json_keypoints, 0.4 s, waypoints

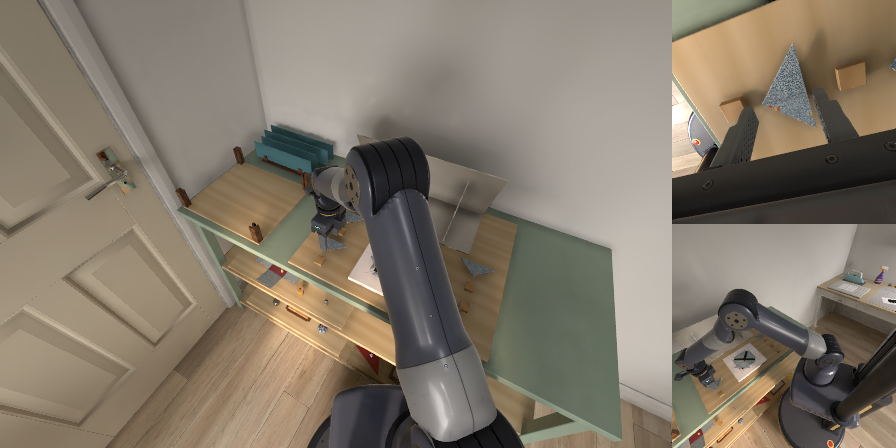R 568 232 55, -1 0 -100, 90 -43 -1, 56. Base. Head 5 49. Camera 19 162 751, 66 6 -75, 9 -100 0
{"arm": {"points": [569.1, 232.6, 175.2, 533.7, 248.8, 55.5, 602.5, 216.0, 55.0]}, "base": [0.0, 0.0, 0.000], "head": [0.095, 0.849]}

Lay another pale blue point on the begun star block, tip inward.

{"arm": {"points": [568.6, 231.7, 150.8, 532.7, 247.2, 31.1, 602.0, 215.5, 30.5]}, "head": [0.093, 0.849]}
